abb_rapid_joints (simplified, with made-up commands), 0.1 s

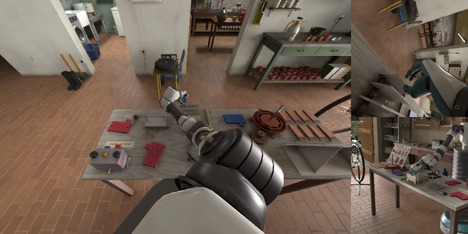R joints 23 32 61 -18 -75 31, 419 -633 107, -44 -35 -83, 64 -77 -1, 17, tips 15 31 124, 23 63 126, 6 63 125, -10 40 66, -22 39 60. Torso joints 429. Base. Head -50 49. Camera 43 -66 729, 42 -50 -75, -77 -64 0
MoveAbsJ [23.2,31.8,60.7,-18.2,-75.2,30.8], v10, fine, tool0;
g_MoveTo 16.7;
Set_thumb [15.0,31.2,124.3];
Set_index [23.5,62.9,125.5];
Set_middle [6.1,62.9,125.2];
Set_ring [-9.7,40.1,66.3];
Set_little [-21.5,39.1,59.7];
Set_torso [428.5];
Set_base [0.0,0.0,0.0];
Set_head [-50.3,48.7];

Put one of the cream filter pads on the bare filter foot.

MoveAbsJ [23.4,31.5,59.6,-18.6,-74.2,31.2], v50, fine, tool0;
g_MoveTo 16.9;
Set_thumb [15.1,31.0,124.3];
Set_index [23.7,63.6,125.3];
Set_middle [6.0,63.1,125.2];
Set_ring [-9.7,40.8,66.0];
Set_little [-21.3,39.4,60.1];
Set_head [-50.2,48.7];
